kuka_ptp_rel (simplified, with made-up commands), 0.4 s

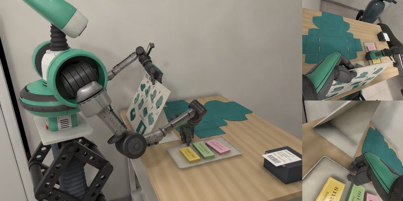R joints 24 15 -4 85 46 -94 -68, 485 -201 17, -2 -9 -100, 24 97 -9, 17, tips 15 30 125, 21 62 125, 4 63 125, -12 63 121, -27 65 109. L joints 46 24 -20 89 74 -97 47, 495 79 247, -52 -65 -55, -83 25 50, 0, tips 15 -38 124, 17 -50 125, 4 -51 124, -13 -50 122, -27 -50 110. Torso joints 318. Base. Camera -168 -1026 624, 46 81 -35, 86 -51 -5

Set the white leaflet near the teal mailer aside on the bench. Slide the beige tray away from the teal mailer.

R: PTP_REL {A1 0.06, A2 -0.03, A3 -0.04, A4 0.27, A5 -0.01, A6 -0.20, A7 0.26}
R: GRIP(6.1)
R: SET_thumb({thumb_x -0.1, thumb_y 5.5, thumb_z -0.6})
R: SET_index({index_x -0.8, index_y -2.8, index_z -0.2})
R: SET_middle({middle_x 0.0, middle_y -5.1, middle_z 0.0})
R: SET_ring({ring_x 0.0, ring_y -4.1, ring_z 0.0})
R: SET_little({little_x -0.1, little_y -5.1, little_z 0.0})
L: PTP_REL {A1 -0.02, A2 0.01, A3 0.01, A4 0.06, A5 0.00, A6 -0.01, A7 0.03}
L: SET_index({index_x -0.5, index_y 1.0, index_z -1.7})
